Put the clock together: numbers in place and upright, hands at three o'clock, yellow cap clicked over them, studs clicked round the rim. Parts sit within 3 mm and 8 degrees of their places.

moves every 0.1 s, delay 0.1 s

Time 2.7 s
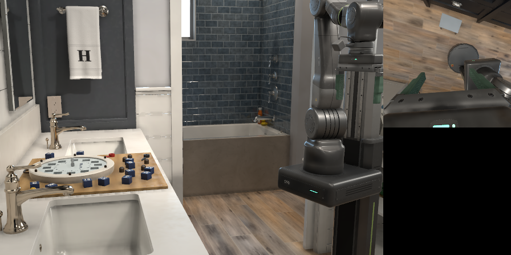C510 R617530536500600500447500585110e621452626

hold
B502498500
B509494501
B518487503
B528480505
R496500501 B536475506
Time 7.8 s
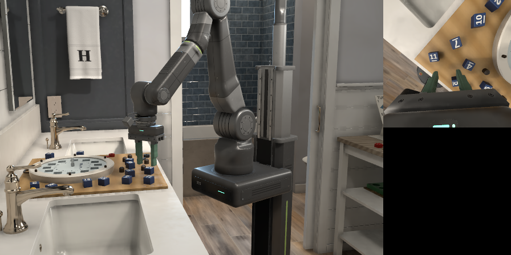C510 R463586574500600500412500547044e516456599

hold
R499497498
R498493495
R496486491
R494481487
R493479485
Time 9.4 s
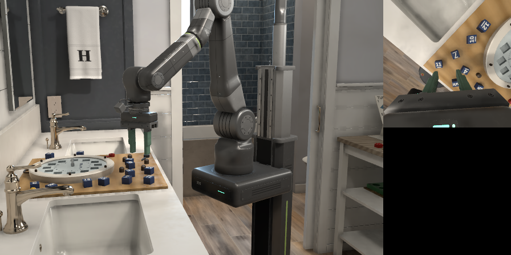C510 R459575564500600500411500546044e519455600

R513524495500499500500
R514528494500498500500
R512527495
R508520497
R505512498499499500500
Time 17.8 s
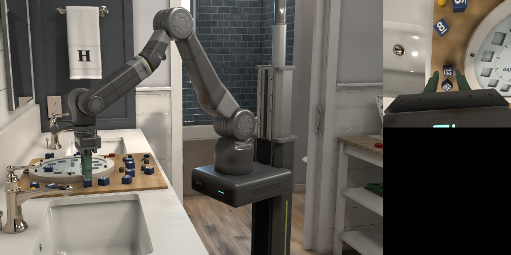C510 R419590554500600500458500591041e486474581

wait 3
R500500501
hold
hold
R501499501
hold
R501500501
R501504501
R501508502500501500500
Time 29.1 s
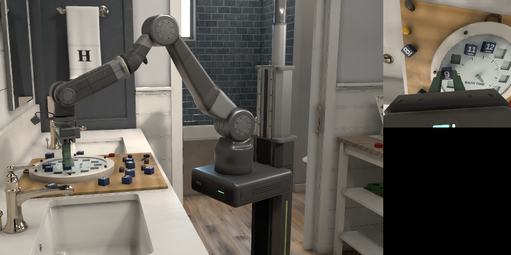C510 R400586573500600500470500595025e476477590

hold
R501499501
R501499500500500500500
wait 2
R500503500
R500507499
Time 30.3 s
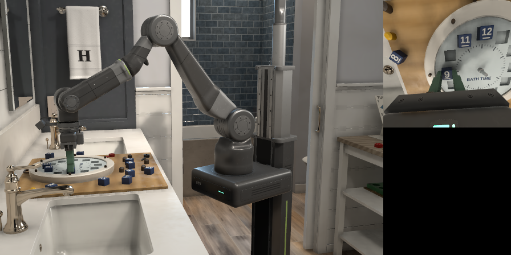C510 R400591574500600500479500598025e474479590

hold
hold
R501499500500501500510
R501499500500501500508
hold
hold
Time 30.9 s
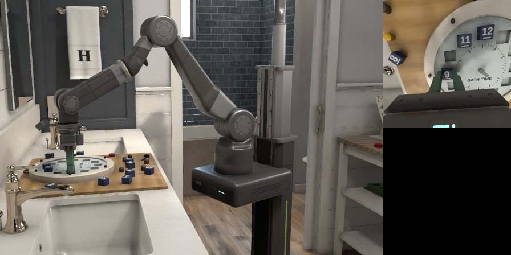C510 R400592574500600500479500598025e474479590

hold
hold
R501496500
R501489500
R503485500500498500500
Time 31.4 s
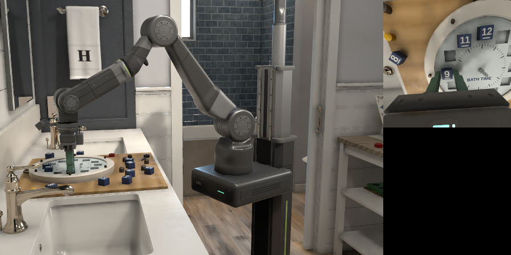C510 R400591574500600500479500598033e474478590

R506486498500495500500
R515490493500489500508
R526495486500479500500
R538499480500468500500
R548500475500460500500
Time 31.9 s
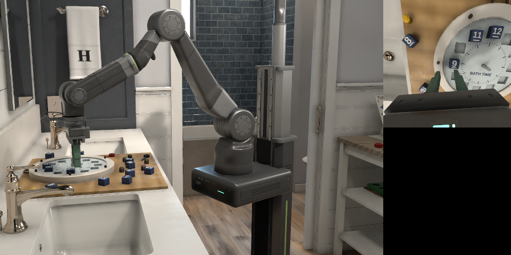C510 R408586570500600500456500590035e480474590

R550502474500459500500
R544507478500464500500
R531510484500474500500
R518509491500485500500
R509505497500493500500
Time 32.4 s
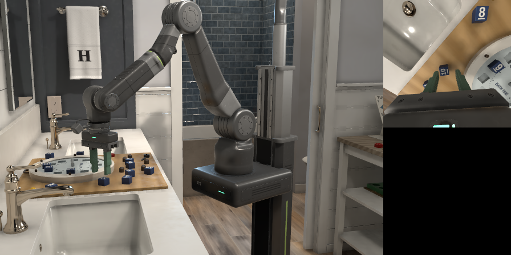C510 R429589558500600500412500548041e493468585

hold
R501500501
hold
hold
hold
R501503501
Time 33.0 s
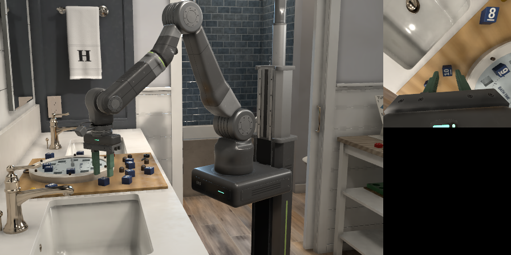C510 R431590558500600500410500544041e493468584

R501508501
R500510501
R500508500499500500460
R501505500
hold
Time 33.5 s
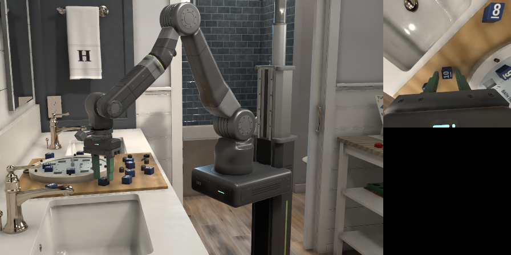C510 R430594558500600500410500544041e491470583

hold
hold
hold
hold
hold
R500493501500501500500
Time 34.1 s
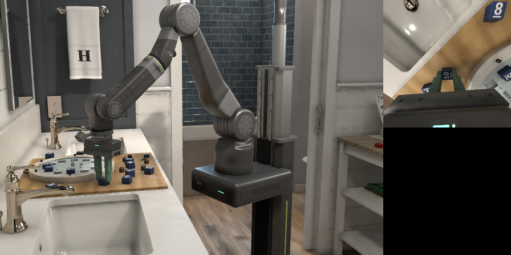C510 R431595558500600500410500544025e491470583

R499485501500503500500
R495475503500511500500
R488470506500522500500
R480476509500535500500
R474487511500546500500
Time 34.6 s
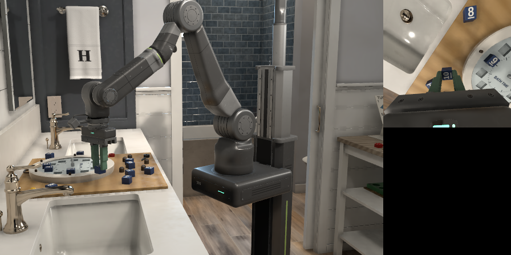C510 R427584559500600500424500565025e494467586

R470495513501551500500
R470499513500553500500
R470500513500553500500
R470499513500553500500
R470499513500553501500
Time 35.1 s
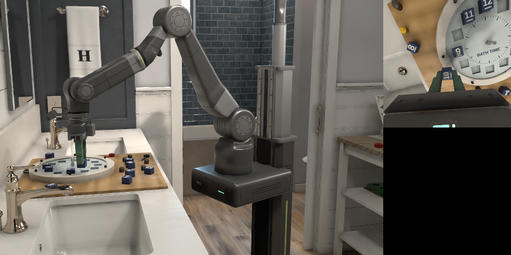C510 R410582566501600500510500600025e485471588

R470500513500554501500
R470500513500554500500
R471501512500552500500
R476504510500545501500
R481507508500535501500
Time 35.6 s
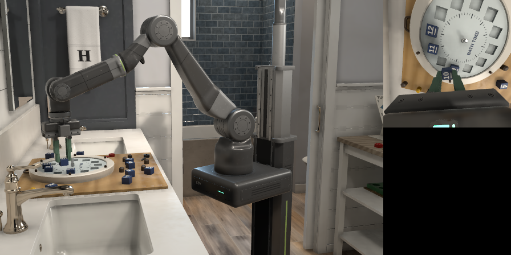C510 R394583573501600500588500547025e474478590

R489507505500521500500
R496507503500510500500
R499505501
R501503500
hold
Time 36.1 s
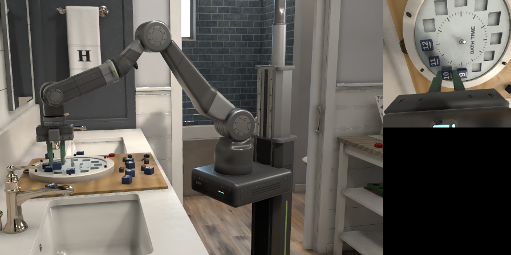C510 R389587575500600500598500521025e469483590

hold
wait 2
R501504500
R501508499
R501509499
R501507500
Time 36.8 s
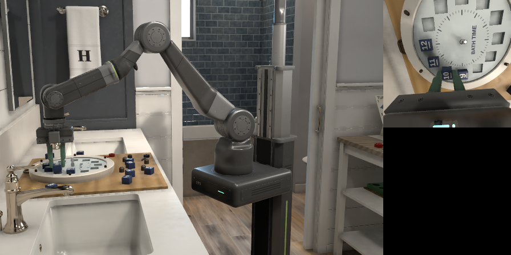C510 R389589575500600500598500521025e468484590

R501505500
R501504500
hold
hold
hold
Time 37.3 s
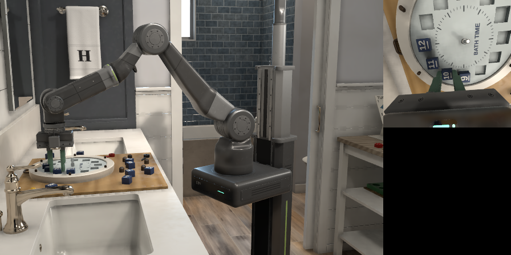C510 R389592575500600500598500521025e467485589

R502499500500500500510
R502499500500500500508
hold
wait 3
R501496501
R501490501
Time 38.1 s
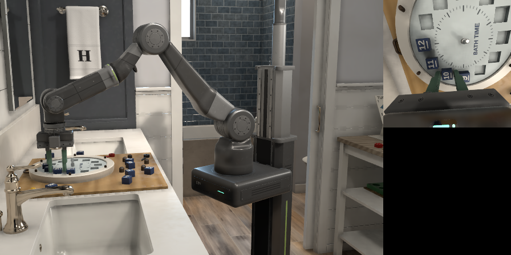C510 R389591575500600500598500521033e467484589

R501485499
R501485497500499500500
R503490489500493500508
R506496477500484500500
R508499462500474500500
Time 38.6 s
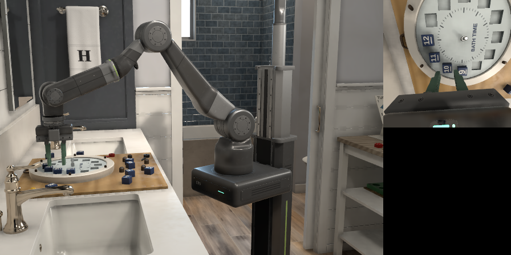C510 R390586571500600500596500529033e469483589

R511500448500465500500
R512502444500463501500
R511507450500467501500
R508509464500475500500
R505508479500485500500
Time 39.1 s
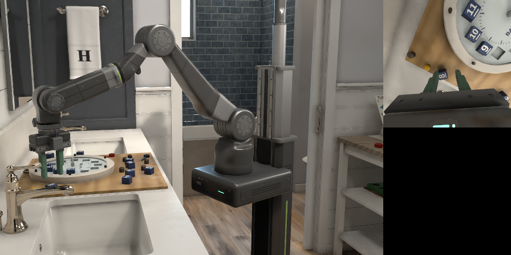C510 R395588545500600500563500578041e472487577

R503505491499493500500
R501502497
hold
hold
R501499501
R501501502500500500500
